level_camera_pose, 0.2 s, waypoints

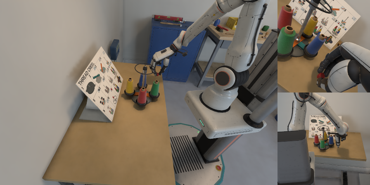R 188 559 862, 0 100 0, -100 0 -4, 11, tips 22 50 176, 34 83 177, 9 82 178, -14 58 82, -30 59 74. Base. Camera 666, 5 66 75, 100 -8 0
R547640466500600500400500496011t500500500i500500500m500500500r500500500l500500500 B500500500

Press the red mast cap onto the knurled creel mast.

R543626461500600499400500496000t502528489i498486495m499486493r499502498l500501498
